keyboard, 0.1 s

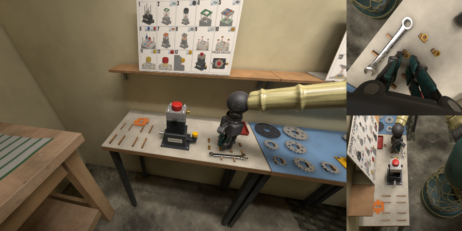R 251 478 443, 0 100 0, -32 0 95, 21. Camera 509, 0 57 82, 100 0 0

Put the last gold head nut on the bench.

> a8 r19 w4 e1 z6
